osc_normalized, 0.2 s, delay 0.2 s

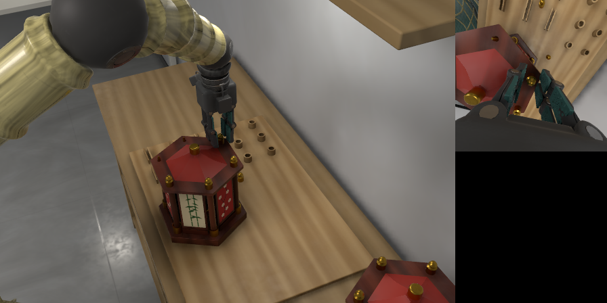R 780 -162 219, -1 -1 -100, 98 -17 -1, 28. Base. Camera 274 -974 974, 41 64 -65, 81 -58 -5

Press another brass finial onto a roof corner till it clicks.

[0.030, 0.014, 0.160, 0.001, 0.000, -0.029, 0.43, 0.000, 0.000, 0.000]
